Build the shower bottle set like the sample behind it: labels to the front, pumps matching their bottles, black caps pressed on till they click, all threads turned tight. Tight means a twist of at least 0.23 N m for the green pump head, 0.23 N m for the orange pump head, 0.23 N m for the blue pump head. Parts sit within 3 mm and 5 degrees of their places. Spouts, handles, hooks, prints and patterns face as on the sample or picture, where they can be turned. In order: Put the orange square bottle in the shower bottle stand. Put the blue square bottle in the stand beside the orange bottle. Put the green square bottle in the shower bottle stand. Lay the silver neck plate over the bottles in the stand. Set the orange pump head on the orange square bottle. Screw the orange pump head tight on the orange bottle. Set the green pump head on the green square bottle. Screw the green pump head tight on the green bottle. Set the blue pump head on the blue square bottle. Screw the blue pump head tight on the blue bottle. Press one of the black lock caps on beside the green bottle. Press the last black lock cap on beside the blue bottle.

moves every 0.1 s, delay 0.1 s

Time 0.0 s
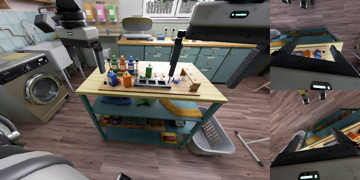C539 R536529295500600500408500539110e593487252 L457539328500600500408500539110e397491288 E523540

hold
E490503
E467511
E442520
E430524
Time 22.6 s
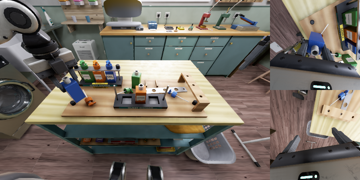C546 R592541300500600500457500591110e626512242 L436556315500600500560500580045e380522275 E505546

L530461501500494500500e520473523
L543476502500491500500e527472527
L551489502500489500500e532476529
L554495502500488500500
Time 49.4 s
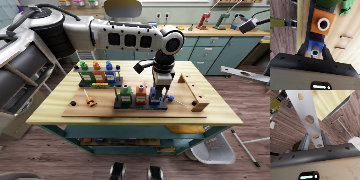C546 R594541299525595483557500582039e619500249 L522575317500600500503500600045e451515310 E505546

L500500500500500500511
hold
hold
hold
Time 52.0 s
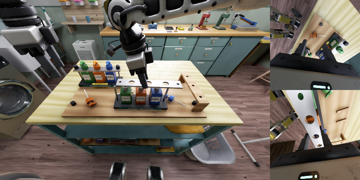C546 R507559317530595498509499600039e559492292 L432543315500600501463500593056e381514274 E505546

R489501503 L465493499500495501500
R496501501500499500500 L477496499500497501500
L488498500
hold
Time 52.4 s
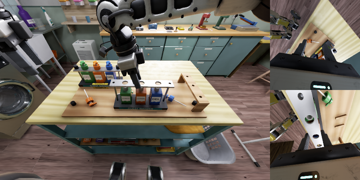C546 R503560318529596499506499600039e553494293 L418541315500600501458499591056e376518266 E505546

hold
hold
R500499500
hold
hold
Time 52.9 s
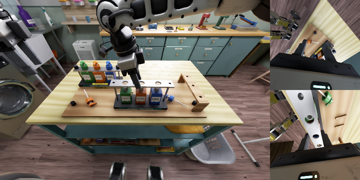C546 R503560318529596499506499600039e553494293 L418541315499600501458499591056e376518266 E505546

R500499499
hold
hold
hold
R500505500
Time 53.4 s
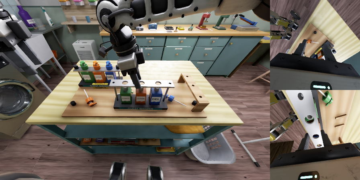C546 R503560318529596499506499600039e553493293 L418541315499600501458499591056e376518266 E505546

R500510500501500500500
R500511500
R499509501
hold
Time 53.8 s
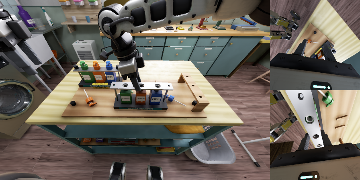C546 R503564318529596500506498600039e553495294 L418541315499600501458499591056e376518266 E505546

R500501500
hold
hold
R500503500
R500507500
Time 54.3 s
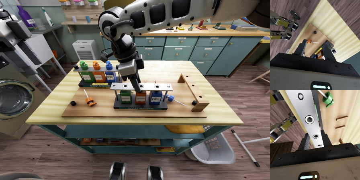C546 R503565318529596500506498600039e553496294 L418541315499600501458499591056e376518266 E505546

R500508500
R500507500
R500504500
hold
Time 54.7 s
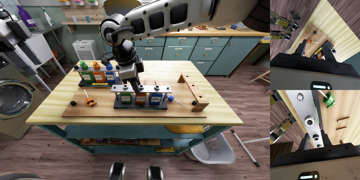C546 R503568318529596500506498600039e553497295 L418541315499600501458499591056e376518266 E505546

R500500500
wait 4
R500501500
hold
hold
R500501500500500500515
hold
hold
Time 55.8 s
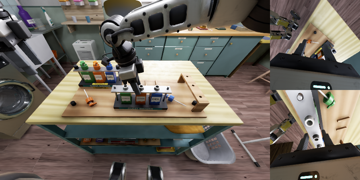C546 R503568318529596500506498600054e553497295 L418541315499600501458499591056e376518266 E505546

hold
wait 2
R499482500500498500500
R495465500501495499504e496482490
R485465502504484498500
